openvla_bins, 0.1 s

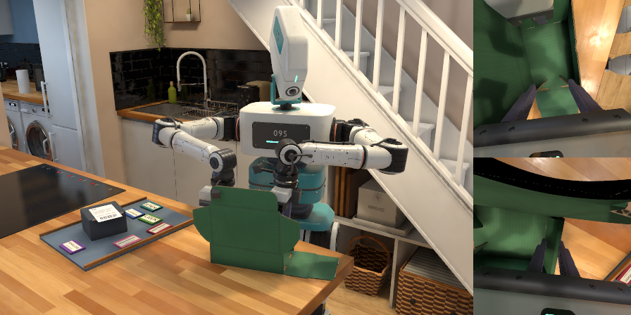R -43 253 1340, -2 95 31, -95 -12 30, 26. L 122 231 1272, -6 95 30, 35 -26 90, 78. Base. Camera 1608, -2 -95 -30

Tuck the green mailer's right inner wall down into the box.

127 128 128 129 127 131 0 128 128 128 128 128 128 158 128 128 128
